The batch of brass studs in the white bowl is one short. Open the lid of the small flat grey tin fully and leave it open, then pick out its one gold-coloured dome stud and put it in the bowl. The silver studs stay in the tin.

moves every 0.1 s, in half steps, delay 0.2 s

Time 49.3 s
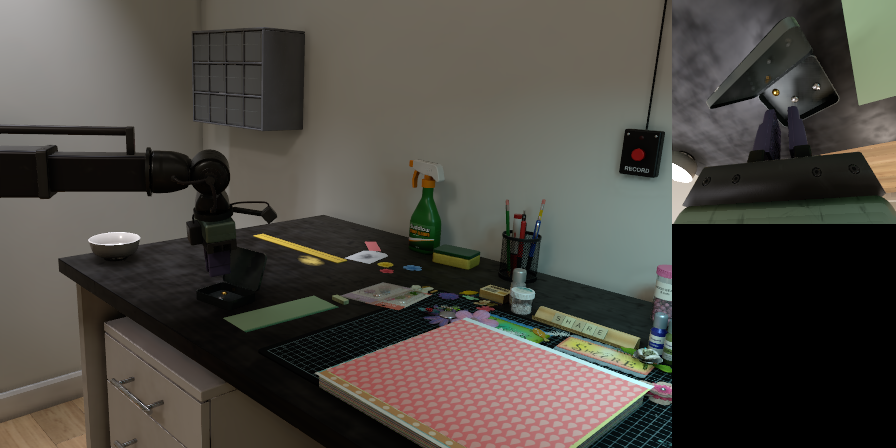C513 R452589526504599516545513411013e425541513

R493502504489468499500
R493502504489468499492
R494502501489468497500
R494500501491470496500
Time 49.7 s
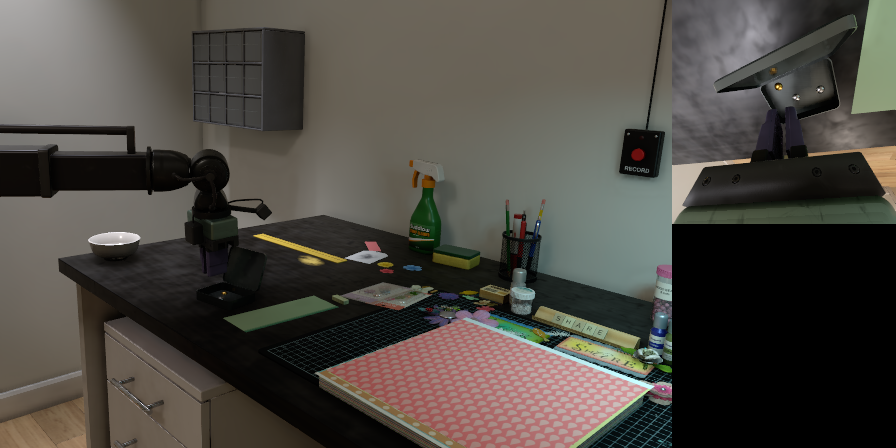C513 R450590527502600508568505427001e424541518

R496500501494482500500
hold
R500502500500500500500
hold
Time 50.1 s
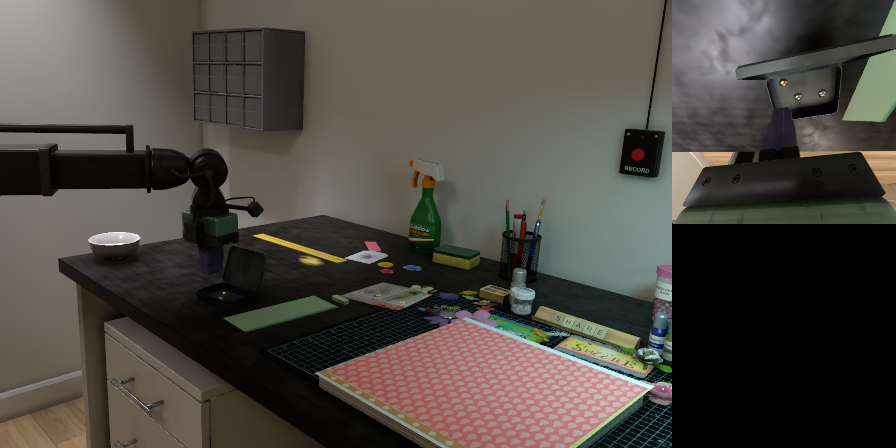C513 R449590527502600503580500440000e423541519

hold
hold
R500498498
hold
hold
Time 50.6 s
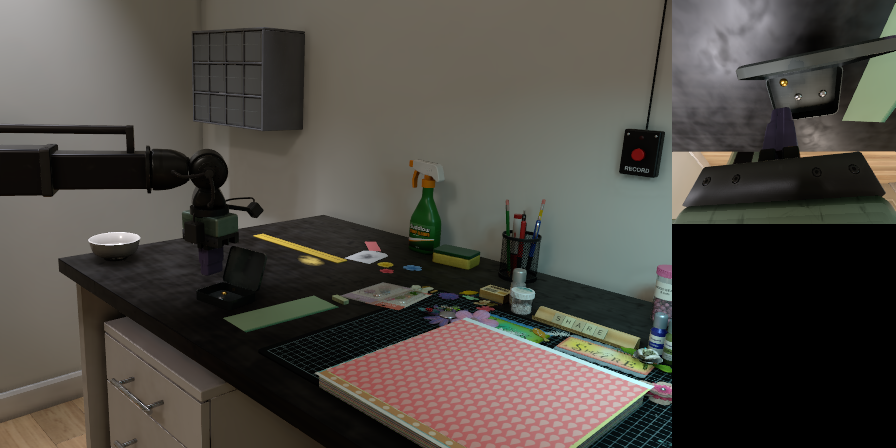C513 R449590527502600503580500440000e423541519

hold
R500506500
R500518500e500518500
R500534500e500532500
R500546500e500542500
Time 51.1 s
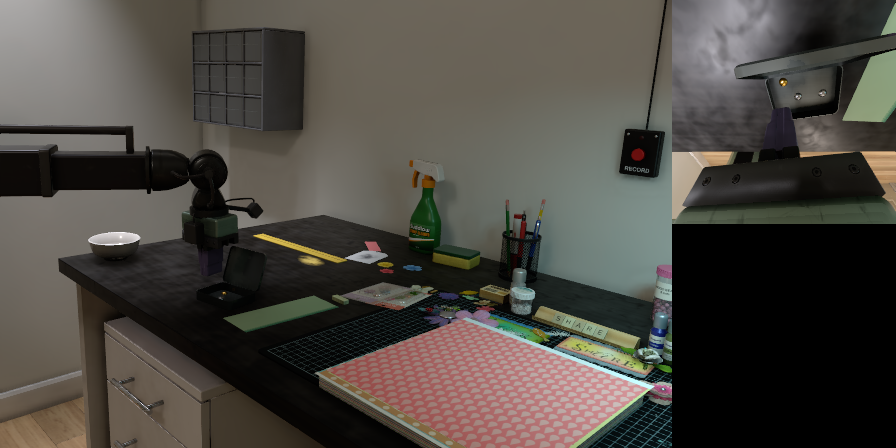C513 R448591527502600503580500440000e423542519

R500546500e500544500
R500538500e500538500
R500522500e500522500
hold
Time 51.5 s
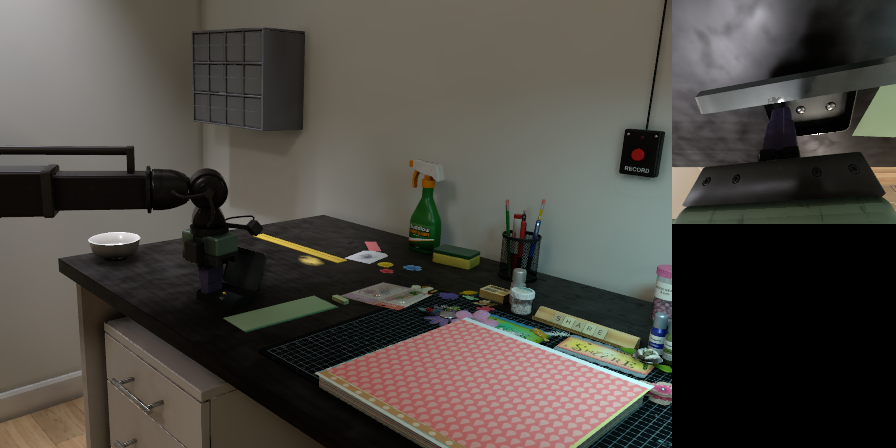C513 R448600527502600503580500440000e423550519

R500498500
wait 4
R500498500
hold
hold
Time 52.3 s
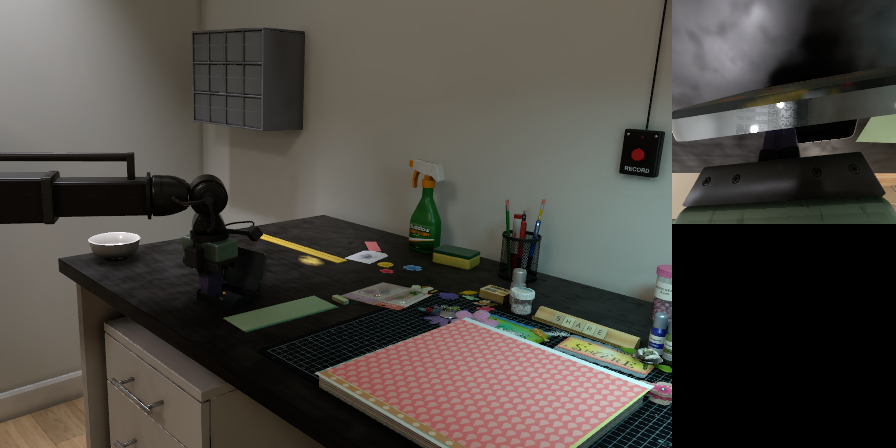C513 R448602527502600503580500440000e423553519

hold
R505500497500500500516
R507500494
R505500497
hold
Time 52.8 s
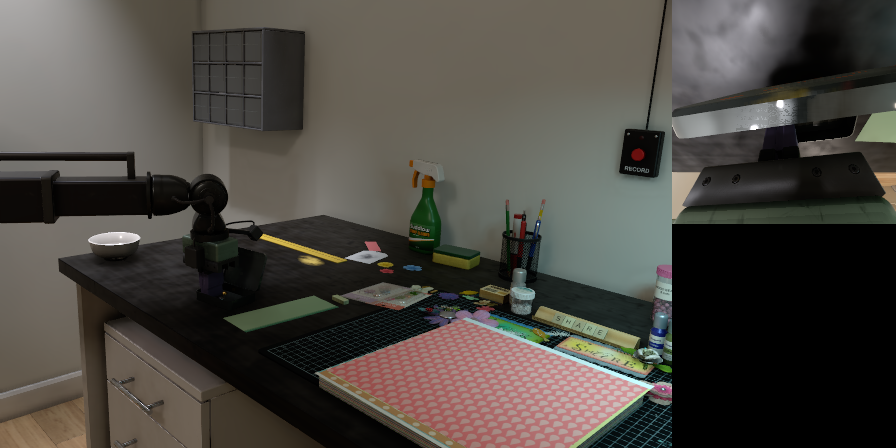C513 R449601526502600503580500440000e424553519

R503500505
R509500510
R509500512
R509500512
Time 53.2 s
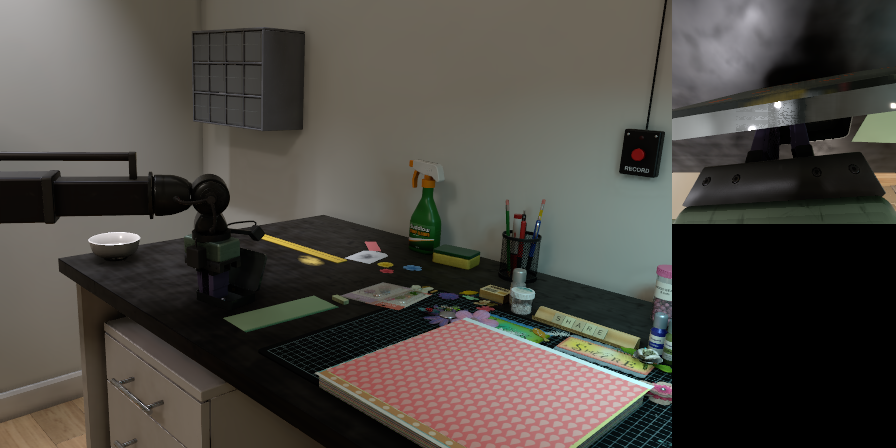C513 R450601526502600503580500440016e424553519

R504500509
R499500504497500503500
R499500502495500505500
R500500502493500506500
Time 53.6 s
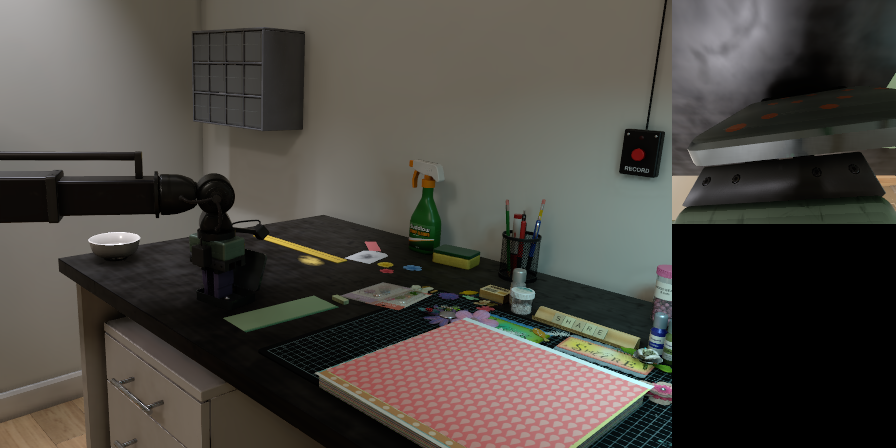C513 R451601529502600503580500440016e426553521

hold
hold
hold
hold
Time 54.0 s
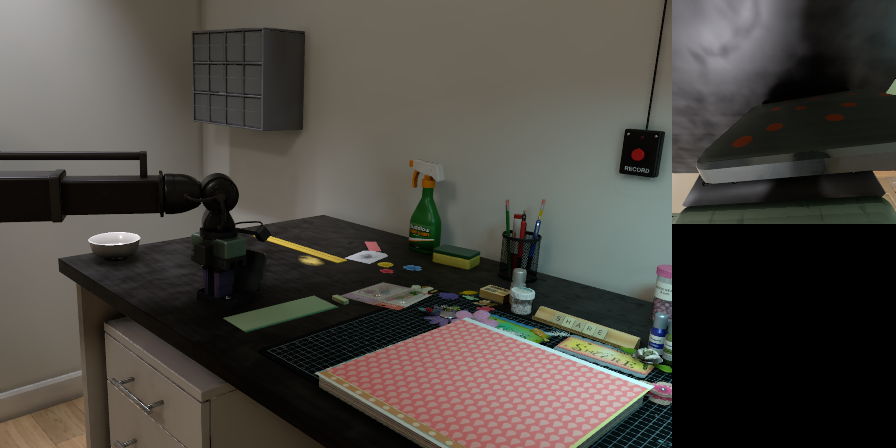C513 R451601529499600498580500440016e427553523

R500504500
R500506500
hold
hold
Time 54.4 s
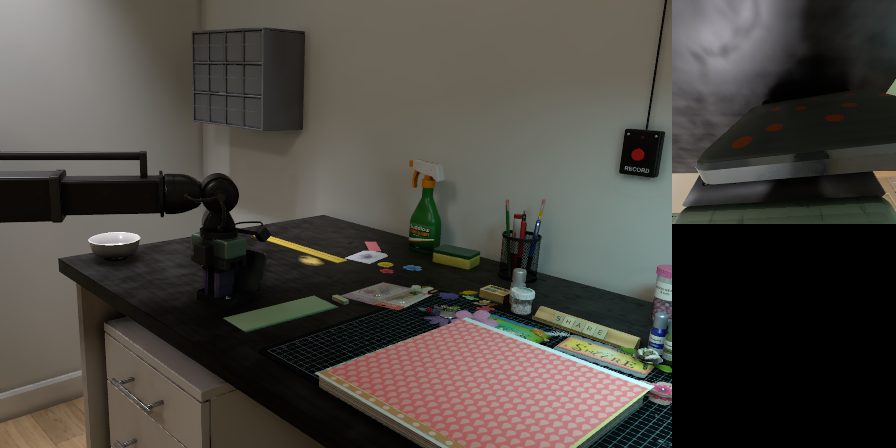C513 R451602529499600498580500440016e428553523

hold
hold
hold
R500504500
hold
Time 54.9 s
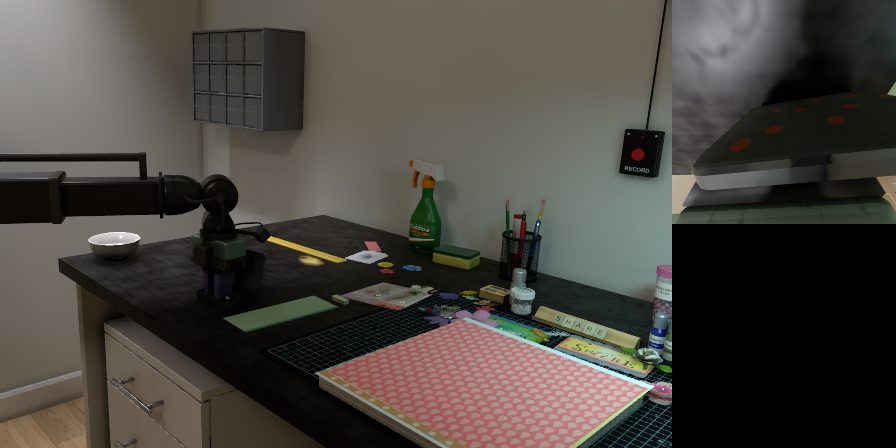C513 R451602529500600499580499440015e427553523

hold
R500502500499500502494
hold
hold
hold
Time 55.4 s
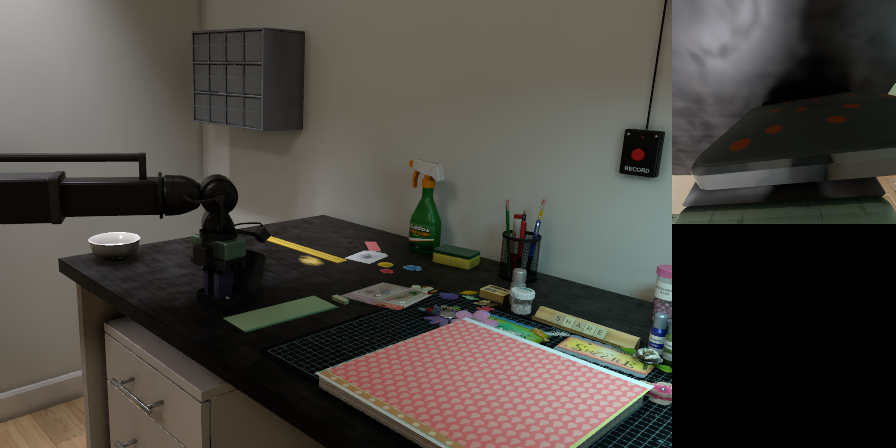C513 R451602529500600499580499440015e427554523

hold
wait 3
R500500500
R500490500e500488500
R500472498e502470501
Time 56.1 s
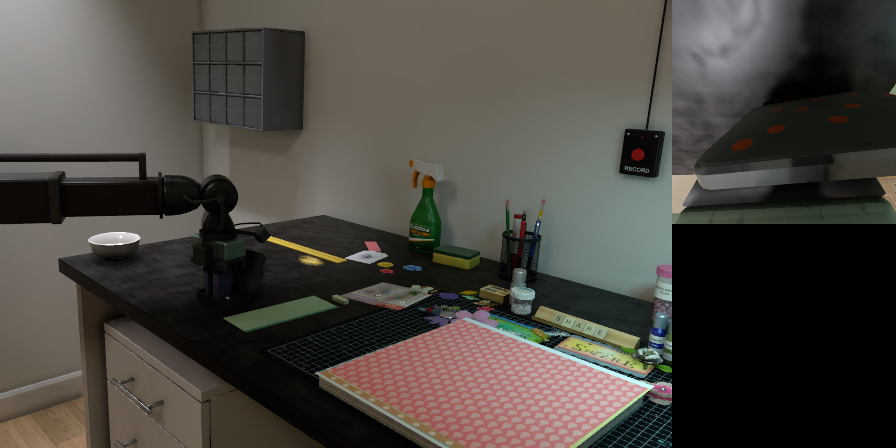C513 R451602529500600499580500440011e427554523

R500454498e502460500
R500448500e502456501
R500446500e500456502
R500450500e500456500
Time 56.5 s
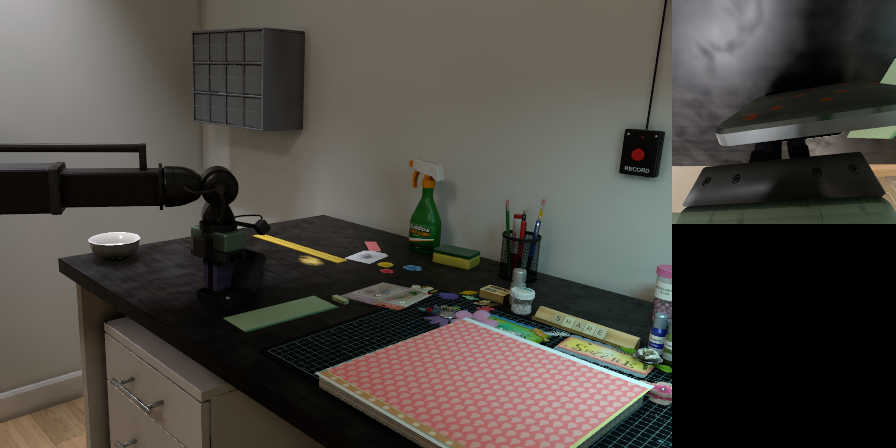C513 R451597529499600499580500440011e427548523

R500462500e500462500
hold
hold
hold
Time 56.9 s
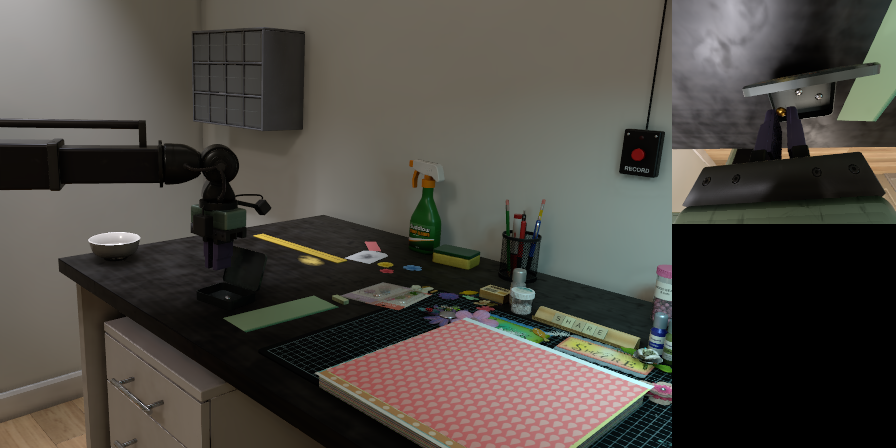C513 R451587529499600498580500440011e428538523

R469500531504502484500
R437496561509504471500
R423492571511504468500
R425492571513504470500
